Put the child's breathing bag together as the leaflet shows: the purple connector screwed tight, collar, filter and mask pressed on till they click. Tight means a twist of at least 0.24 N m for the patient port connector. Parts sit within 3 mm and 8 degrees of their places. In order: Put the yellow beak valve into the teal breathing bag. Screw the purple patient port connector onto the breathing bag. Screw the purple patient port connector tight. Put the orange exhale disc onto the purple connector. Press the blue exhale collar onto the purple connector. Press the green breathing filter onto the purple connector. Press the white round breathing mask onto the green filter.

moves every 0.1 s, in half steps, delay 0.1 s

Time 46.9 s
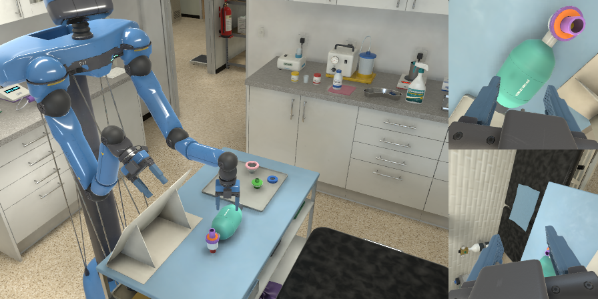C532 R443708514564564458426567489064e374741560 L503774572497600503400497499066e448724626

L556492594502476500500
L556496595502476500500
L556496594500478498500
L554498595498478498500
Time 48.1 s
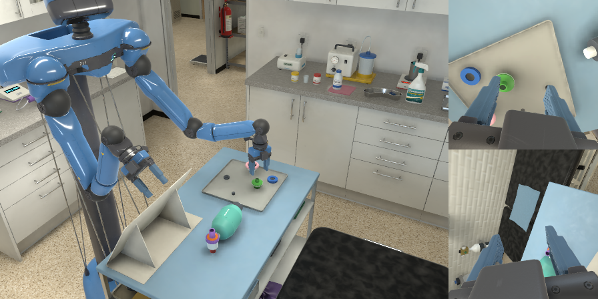C532 R443708514564564458426567489064e374741560 L539773635499600500414499449066e463725655

L540500572501484496500
L524500542500490498500
L507498514
hold
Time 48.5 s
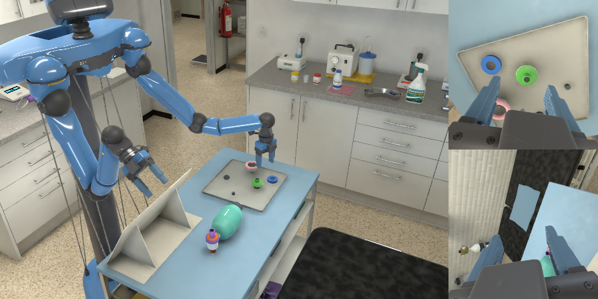C532 R443708514564564458426567489064e374741560 L545773645500600500419500442066e466723659

hold
hold
hold
L500500500
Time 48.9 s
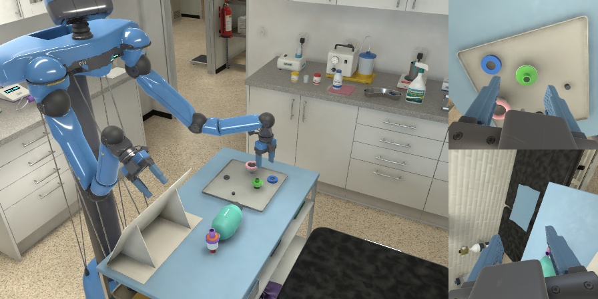C532 R443708514564564458426567489064e374741560 L544773645500600500419500442066e466723659

hold
hold
R498500500
hold
L498500500
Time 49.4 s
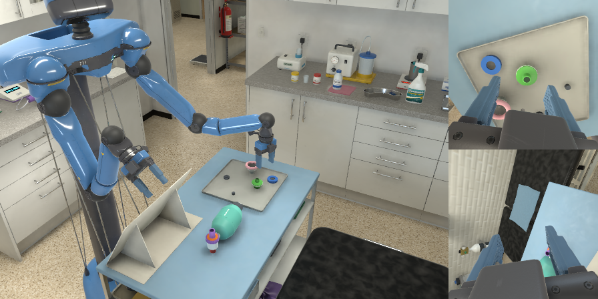C532 R443708514564564458426567489064e374741560 L544773645500600500419500442066e466723659

R500508500e500508500 L500508500e500510500
R500524500e500524500 L500524500e500524500
R500540500e498538502 L500540500e500538500
R500548500e493544505 L500550500e500542500
